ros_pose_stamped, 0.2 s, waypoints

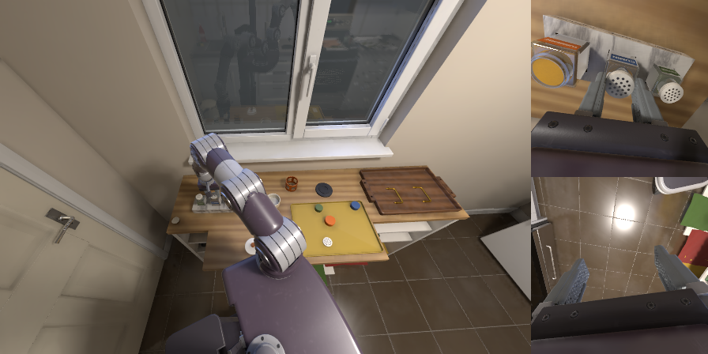R 238 -501 1082, 0 0 -100, 0 100 0, 94. L -79 646 966, 0 1 -100, -95 30 0, 38. Base. Head 67 52. Camera -30 66 1760, 25 57 -78, 92 -40 0
right_pose: {position: {x: 0.2378, y: -0.5005, z: 1.0815}, orientation: {x: 0.000, y: -1.000, z: -0.001, w: 0.001}}
right_gripper: {position: 0.0940}
left_pose: {position: {x: -0.0792, y: 0.6456, z: 0.9661}, orientation: {x: -0.592, y: 0.806, z: 0.004, w: 0.003}}
left_gripper: {position: 0.0383}
base: {forward: 0.0000, left: 0.0000, turn_left: 0.000}
head: {pan: 1.161, tilt: 0.901}

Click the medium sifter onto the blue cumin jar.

right_pose: {position: {x: 0.2375, y: -0.4987, z: 1.0829}, orientation: {x: 0.000, y: -1.000, z: 0.000, w: 0.001}}
left_pose: {position: {x: -0.0790, y: 0.6444, z: 0.9646}, orientation: {x: -0.592, y: 0.806, z: 0.000, w: 0.001}}
left_gripper: {position: 0.0284}
base: {forward: -0.0001, left: 0.0000, turn_left: 0.000}
head: {pan: 1.159, tilt: 0.901}
